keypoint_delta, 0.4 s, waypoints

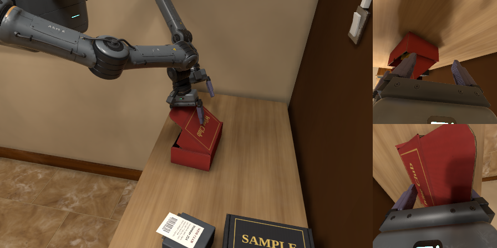R 39 650 969, 23 97 -7, -92 24 30, 94. L 101 665 1180, 34 76 -55, 92 -14 37, 90. Base. Camera 797, 2 57 82, 100 -4 0

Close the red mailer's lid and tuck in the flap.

R501500500499501500499501500 L568499496441509438436531571 B500500500
